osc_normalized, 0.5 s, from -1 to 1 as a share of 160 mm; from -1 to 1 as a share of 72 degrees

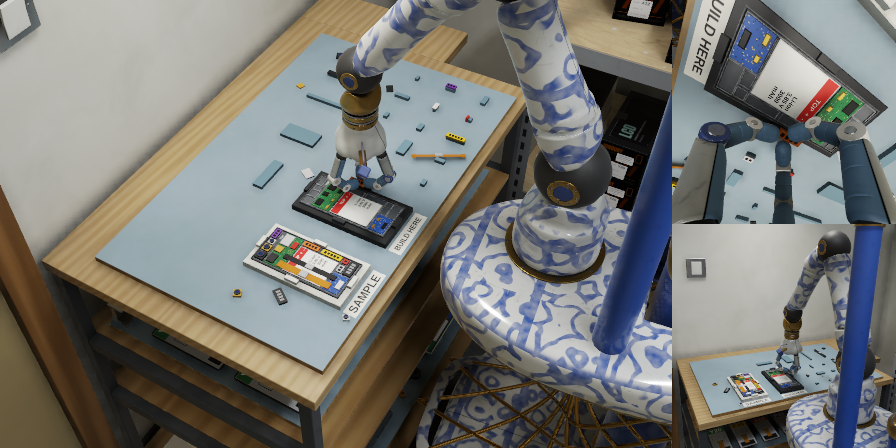R 412 -25 43, 0 0 -100, 100 -7 0, 11, tips 0 -14 132, 12 6 132, -11 6 132. Base. Camera -15 966 1120, 29 -61 -74, -91 -40 -3

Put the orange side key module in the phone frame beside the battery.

[-0.011, 0.039, -0.030, 0.000, 0.000, 0.000, 0.87, 0.000, 0.000, 0.000, 0.000, 0.000, 0.000, 0.000, 0.000, 0.000, 0.000, 0.000, 0.000]
